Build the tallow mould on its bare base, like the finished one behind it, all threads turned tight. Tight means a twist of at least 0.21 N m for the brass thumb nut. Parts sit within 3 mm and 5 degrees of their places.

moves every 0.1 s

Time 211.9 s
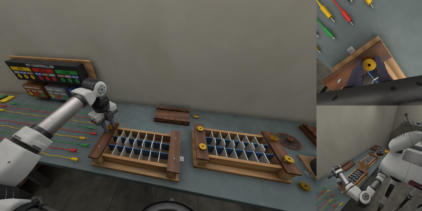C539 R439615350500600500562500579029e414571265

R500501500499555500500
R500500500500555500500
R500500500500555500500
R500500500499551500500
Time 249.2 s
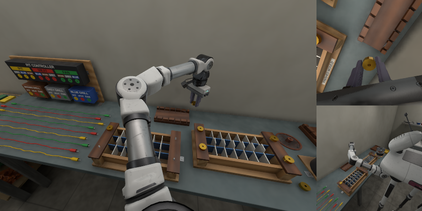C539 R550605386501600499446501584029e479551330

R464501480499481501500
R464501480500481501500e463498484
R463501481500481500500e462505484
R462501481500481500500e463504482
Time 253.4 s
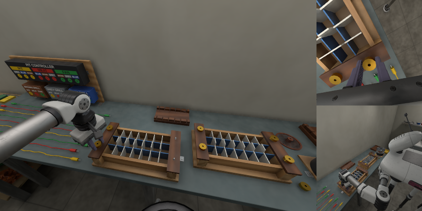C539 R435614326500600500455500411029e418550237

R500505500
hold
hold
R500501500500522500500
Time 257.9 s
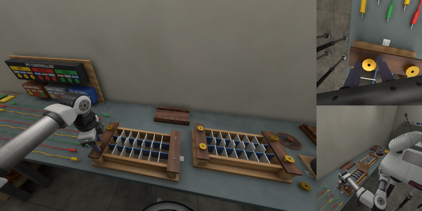C539 R435615326500600500465500594037e415563239

R500500500500443501500
R500500500500443500500
R500499500500442500500
R499500499501442500500
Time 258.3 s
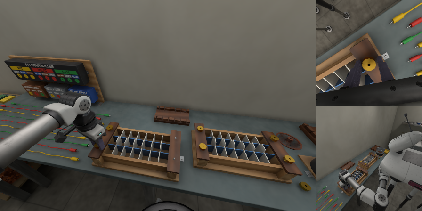C539 R435615326500600500408500538037e416556238

R500500500501443500500
R500500500500443500500
R500500500500443500500e503490501
R500500500500443500500e499501500
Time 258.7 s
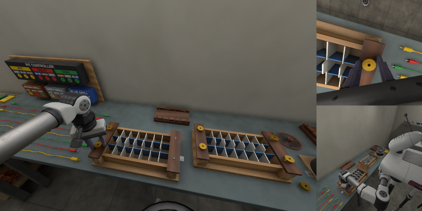C539 R435615326500600500409500458037e418550237

R500500500500443500500
R500500500500442501500e499502500
R500500500500442501500e499502500
R500500500500443500500
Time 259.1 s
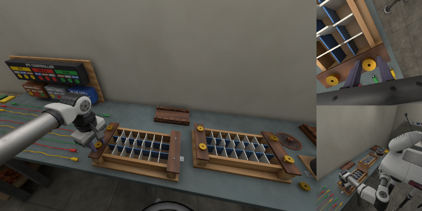C539 R435616326500600500469500405037e418552238

R500500500500443500500e500500500
R500499500500443500500e500501500
R500500500500443500500
R499500500500443501500e503491500
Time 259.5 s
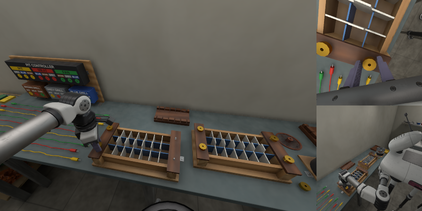C539 R435615326500600500539500408037e418549238

R500500500500455501500e498504500
R501500500500477500500
R500500500500493500500
hold
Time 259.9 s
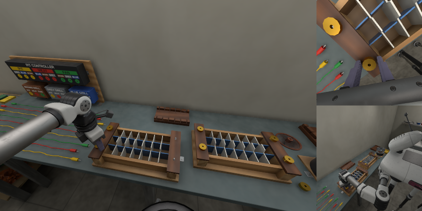C539 R435616326500600500579500439037e418550238

hold
R500500500500501500463
hold
hold
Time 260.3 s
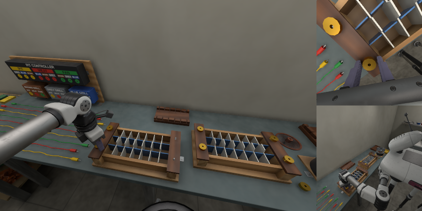C539 R435615326500600500579500439034e418550238

hold
hold
hold
R500500500500512500500
R500500500500534500500
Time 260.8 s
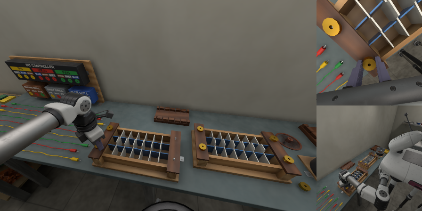C539 R435615326500600500575500434029e418551238

R500500500500550499500
R500500500500556499500e494521500
R500500500500557500500
R500500500499558500500
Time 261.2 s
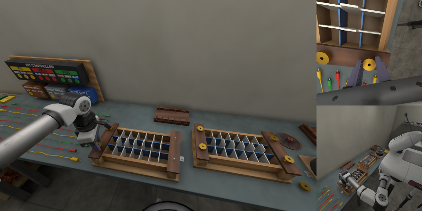C539 R435615326500600500509500400029e416558238

R500500500499558500500
R500500500499557500500
R500500500499557500500
R500500500499557500500
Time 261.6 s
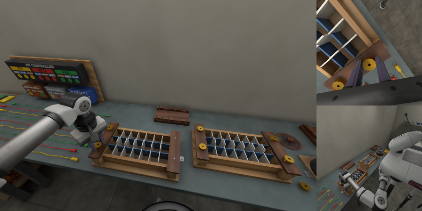C539 R435615326500600500433500425029e414563238

R500500500499558500500
R500500500499558500500
R500500500500557500500e498515503
R500500500500557500500
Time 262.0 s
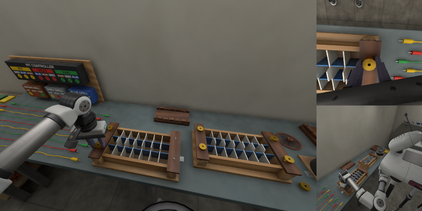C539 R435615326500600500400500498029e414569239

R500500500499558500500e499504501
R500500500499558500500e501492500
R500500500500557500500
R500500500500557499500
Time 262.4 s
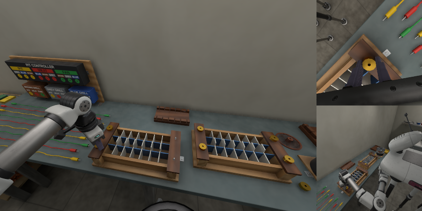C539 R435615326500600500431500572029e413569239

R500500500499557500500
R500500500499557500500e500496499
R499500500499557500500e501490499
R499500500499558500500
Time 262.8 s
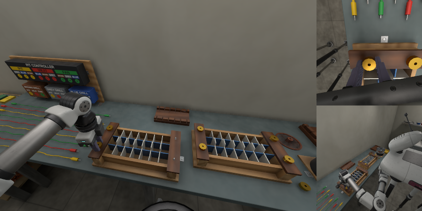C539 R435616326500600500505500600029e413569239

R499500500499558500500
R499500500499557500500e500500501
R499500500499557500500e501491499
R499500500499557500500
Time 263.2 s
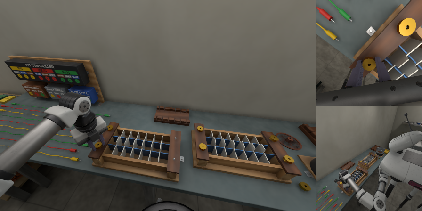C539 R435615326500600500577500564029e413569239

R499500500499558500500
R500500500500558500500
R500500500500545500500
R500500500500523500500
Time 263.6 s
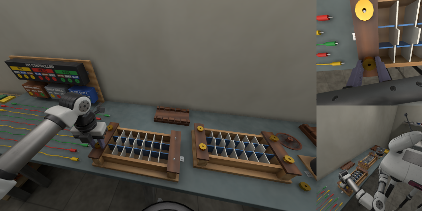C539 R435615325500600500600500493029e413572240

hold
hold
R500500500500500500510
R500500500500500500508
hold
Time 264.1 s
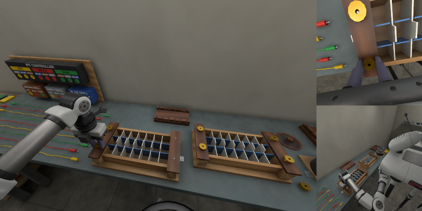C539 R435615325500600500599500487029e413573240

hold
R500500500500496500500
R500500500500477500500
R500500500500456500500
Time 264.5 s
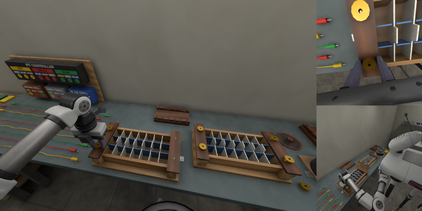C539 R435615325500600500600500499037e413572240

R500500500500445501500
R500500500500443501500
R500500500501443500500
R499500500501443500500
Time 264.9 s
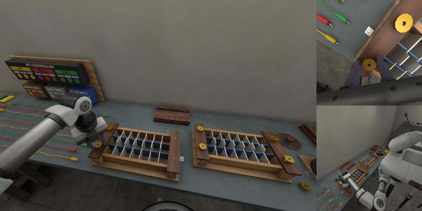C539 R435615326500600500577501564037e414568239

R500500500500443500500
R500500500500443500500
R500500500500443500500
R500500500501442500500
